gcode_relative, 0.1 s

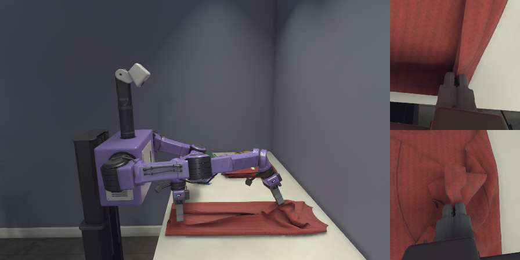R 708 -62 909, 42 -11 -90, 10 -98 17, 3. L 272 -105 862, 3 -23 -97, 11 -97 23, 4. Base. Camera 371 -1097 1456, -2 98 -21, 100 1 -3

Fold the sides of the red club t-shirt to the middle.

T1 G91 G1 X-0.3 Y11.5 Z-12.2 A-2.0 B-0.8 C1.3 S1.9
T2 G91 G1 X0.5 Y5.6 Z-4.3 A-2.7 B-0.7 C1.4 S2.2
